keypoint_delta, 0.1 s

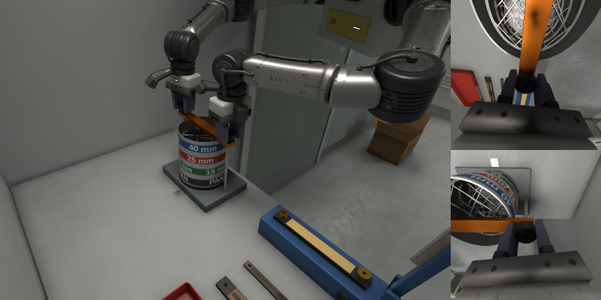R -106 363 760, 0 100 0, -79 0 61, 33. L 29 364 606, 0 100 0, 79 0 62, 33. Base. Camera 593, 3 56 83, 100 -6 0

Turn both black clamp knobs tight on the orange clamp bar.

R500500500467499512533499487 L500500500478500470522500530
